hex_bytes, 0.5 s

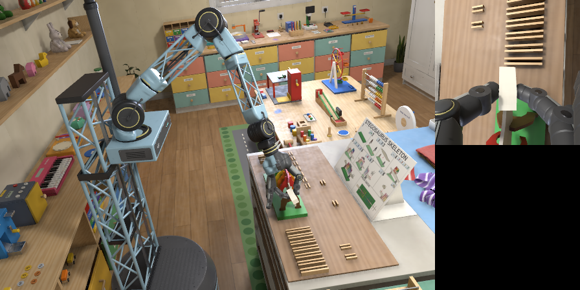R 185 901 1167, 34 87 -35, -94 33 -8, 15, tips 0 -21 175, 30 102 174, 0 18 178, -30 96 176. Camera 1071, -6 48 87, 99 12 0

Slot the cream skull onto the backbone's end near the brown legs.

8107B27FA69881F780FF3800800800800800800800800800800800800
